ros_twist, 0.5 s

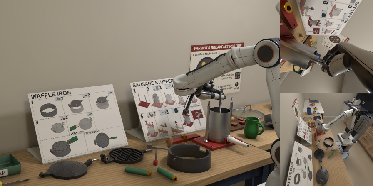R 574 -185 235, -35 -90 -27, 93 -36 0, 7, tips 21 50 177, 34 79 179, 9 78 178, -14 61 79, -31 59 72. Base. Camera -680 1251 691, 77 -59 -24, -60 -80 4

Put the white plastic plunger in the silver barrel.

twist: {linear: {x: 0.000, y: 0.000, z: 0.000}, angular: {x: 0.00, y: 0.00, z: 0.00}}
gripper: {position: 0.025}
thumb: {thumb_x: 0.000, thumb_y: -0.039, thumb_z: 0.006}
index: {index_x: 0.003, index_y: 0.037, index_z: 0.005}
middle: {middle_x: 0.000, middle_y: 0.032, middle_z: 0.005}
ring: {ring_x: 0.001, ring_y: -0.005, ring_z: 0.006}
little: {little_x: -0.001, little_y: -0.002, little_z: 0.004}
cmd_vel: {linear: {x: 0.000, y: 0.000}, angular: {z: 0.000}}
